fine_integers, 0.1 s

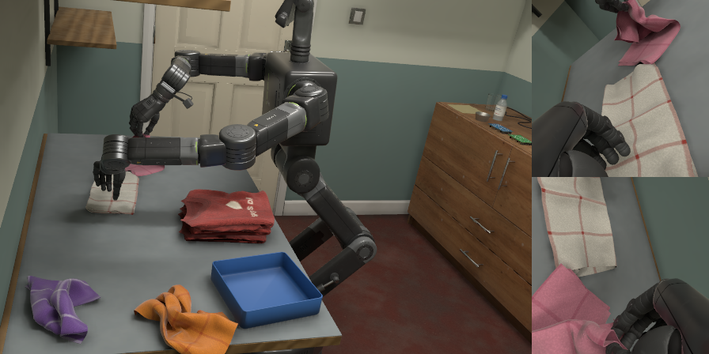R 492 -54 114, 6 -36 -93, 85 51 -15, 0, tips 16 42 122, 21 57 125, 4 57 124, -12 54 122, -28 55 110. L 584 263 56, 2 -15 -99, -14 98 -15, 27, tips 15 -26 124, 21 -68 125, 4 -68 125, -13 -67 122, -28 -71 109. Base. Camera 586 1742 784, -26 -88 -40, -96 23 13
49231,-5383,11441,13821,25301,-4334,9,1648,4196,12200,2065,5701,12466,358,5709,12437,-1211,5361,12159,-2770,5545,10952,58354,26327,5617,-2178,31179,-2421,2691,1536,-2588,12431,2080,-6788,12534,363,-6771,12533,-1257,-6669,12199,-2766,-7120,10946,0,0,0

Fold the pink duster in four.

47492,-5759,12216,13807,25761,-3553,11,1646,4849,11967,2042,5128,12267,377,5445,12325,-1212,5354,12160,-2753,5611,10953,57399,24011,6791,-2860,31127,-2297,1904,1536,-2988,12431,2080,-6288,12534,363,-6271,12533,-1258,-6069,12199,-2765,-6707,10946,2,21,0
